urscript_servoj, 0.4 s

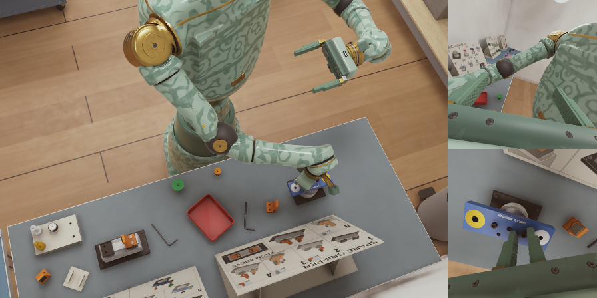R joints 53 -1 -54 54 73 -109 -111, 514 -37 962, 1 0 -100, 12 -99 0, 17. L joints 39 40 -32 114 -71 84 -78, 326 65 1300, -37 -93 -7, -93 36 9, 110. Torso joints 495. Base. Camera 615 -595 2288, -25 31 -92, 69 73 5
servoj([0.9182, -0.0154, -0.9355, 0.9366, 1.2775, -1.9078, -1.9353]) # right
rq_move(215) # right
servoj([0.6839, 0.6913, -0.5642, 1.9887, -1.2447, 1.4620, -1.3529]) # left
rq_move(0) # left
set_torso([0.495])
set_base([0.000, 0.000, 0.0000])

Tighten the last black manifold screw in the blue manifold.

servoj([0.9420, 0.0032, -0.9946, 0.9361, 1.3243, -1.8787, -2.6755]) # right
rq_move(254) # right
servoj([0.6835, 0.6917, -0.5638, 1.9901, -1.2446, 1.4614, -1.3523]) # left
set_base([0.000, 0.000, 0.0002])
